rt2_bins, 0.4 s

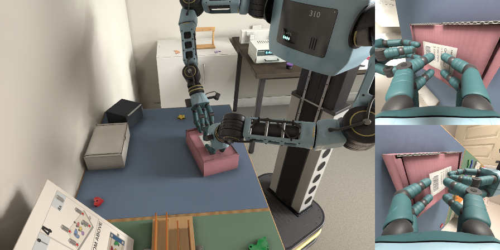R 408 -112 94, 18 72 -67, 16 65 74, 21, tips 19 -19 131, 19 18 131, -19 18 131, -19 -18 131. L 433 -43 86, -16 -65 -74, 18 72 -67, 11, tips 19 14 131, 19 -13 131, -19 -14 131, -19 14 131. Base. Camera 878 539 690, -41 -69 -59, -85 53 -2

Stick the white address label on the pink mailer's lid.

0 127 122 129 128 128 128 211 128 128 128 128 128 128 128 128 128 128 128 128 128 128 128 128 128 128 201 128 128 128 128 128 128 128 128 128 128 129 128 128 128 128
